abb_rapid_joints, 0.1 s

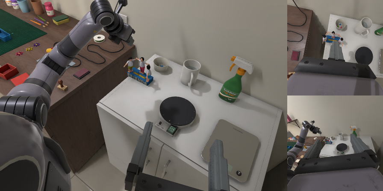R joints 71 12 -40 127 -128 66 34, 364 73 427, 40 91 -9, 91 -41 -4, 94. L joints -9 70 51 112 -128 106 37, 349 618 261, 44 44 -78, 70 -71 0, 0. Torso joints 281. Camera 277 -54 683, 14 66 -74, 99 -16 4
T_ROB_R: MoveAbsJ [71.0,12.2,-39.6,126.5,-127.6,66.1,33.9], vmax, fine, tool0;
T_ROB_R: g_MoveTo 94.0;
T_ROB_L: MoveAbsJ [-9.5,70.4,50.9,111.7,-127.9,106.1,36.6], vmax, fine, tool0;
T_ROB_L: g_MoveTo 0.0;
Set_torso [280.9];

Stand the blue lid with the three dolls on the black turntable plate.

T_ROB_R: MoveAbsJ [70.9,12.2,-39.7,126.6,-127.7,65.9,33.9], vmax, fine, tool0;
T_ROB_L: MoveAbsJ [-9.6,70.2,50.9,111.8,-128.1,106.0,36.6], vmax, fine, tool0;
Set_torso [254.8];
